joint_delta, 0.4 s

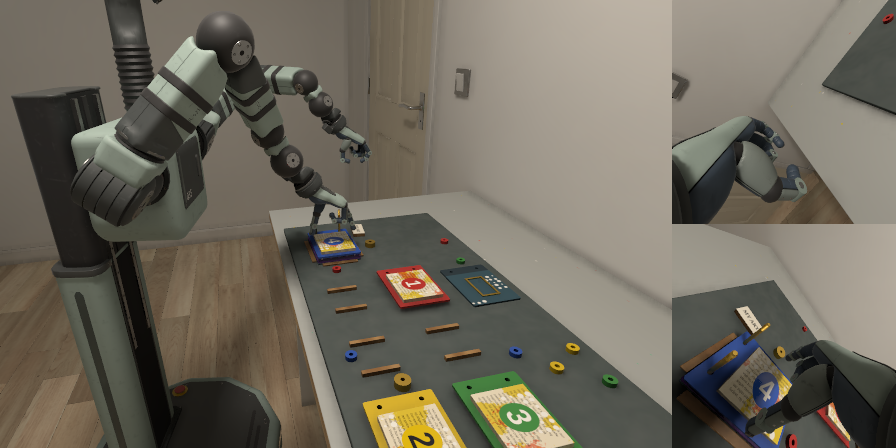R joints 143 -11 50 120 40 10 22, 429 39 68, 2 -1 -100, 98 21 2, 61, tips 13 -11 103, 13 89 104, 5 36 63, -9 34 55. L joints 152 62 34 111 59 4 -39, 502 372 135, 0 0 -100, -99 -17 0, 17, tips 14 -19 90, 14 -60 91, 6 -36 63, -8 -34 56. Torso joints 628. Base. Camera 422 -880 469, 1 92 -39, 100 -2 -2

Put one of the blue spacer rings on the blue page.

R510582450568466544435478t500518490i500488496m500500501r500500500 L500499500500500500501501t500500500i500500500m500500500r500500500 B500500500
